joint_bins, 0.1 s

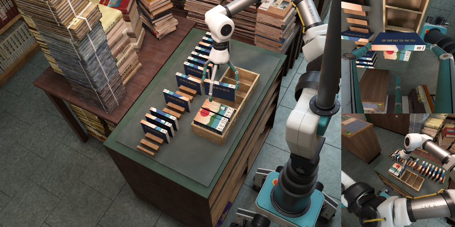R joints 127 50 -115 114 -60 69 76, 437 -78 246, -4 30 -95, -93 34 15, 154, tips 0 -88 200, 75 45 199, -65 37 202. Torso joints 275. Base. Camera -18 717 1397, 40 -42 -81, -84 -52 -15

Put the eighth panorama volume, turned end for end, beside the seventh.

128 127 127 129 126 126 134 202 128 128 128 128 128 128 128 128 128 128 128 128 128
